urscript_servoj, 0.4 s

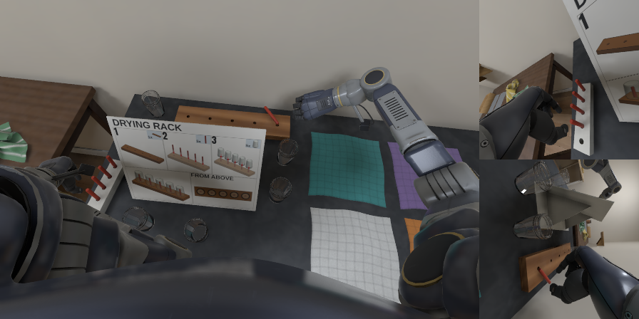R joints 40 55 -73 55 103 -72 -136, 577 -150 131, 50 33 -80, -55 84 1, 13, tips 15 27 125, 15 66 125, 6 44 74, -10 40 66, -22 39 59. L joints 104 -5 -35 121 13 -85 -39, 251 477 151, -11 11 -99, -86 -51 4, 14, tips 15 -27 124, 15 -68 126, 6 -44 74, -10 -40 66, -21 -39 60. Torso joints 687. Base. Head 6 64. Camera 95 6 726, 43 4 -90, 10 -99 0
servoj([0.7031, 0.9670, -1.2674, 0.9579, 1.7996, -1.2640, -2.3691]) # right
rq_move(222) # right
set_thumb([0.015, 0.027, 0.125]) # right
set_index([0.015, 0.066, 0.125]) # right
set_middle([0.006, 0.044, 0.074]) # right
set_ring([-0.010, 0.040, 0.066]) # right
set_little([-0.022, 0.039, 0.059]) # right
servoj([1.8104, -0.0809, -0.6169, 2.1085, 0.2205, -1.4812, -0.6854]) # left
rq_move(218) # left
set_thumb([0.015, -0.027, 0.124]) # left
set_index([0.015, -0.068, 0.126]) # left
set_middle([0.006, -0.044, 0.074]) # left
set_ring([-0.010, -0.040, 0.066]) # left
set_little([-0.021, -0.039, 0.060]) # left
set_torso([0.687])
set_base([0.000, 0.000, 0.0000])
set_head([0.1007, 1.1202])

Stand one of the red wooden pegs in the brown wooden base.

servoj([0.4853, 0.9464, -1.2354, 0.7325, 1.8387, -1.1784, -2.5051]) # right
set_index([0.015, 0.066, 0.126]) # right
servoj([1.8106, -0.0798, -0.6169, 2.1106, 0.2212, -1.4842, -0.6845]) # left
set_thumb([0.015, -0.026, 0.124]) # left
set_index([0.015, -0.069, 0.126]) # left
set_base([0.000, 0.000, 0.0001])
set_head([0.1007, 1.1189])
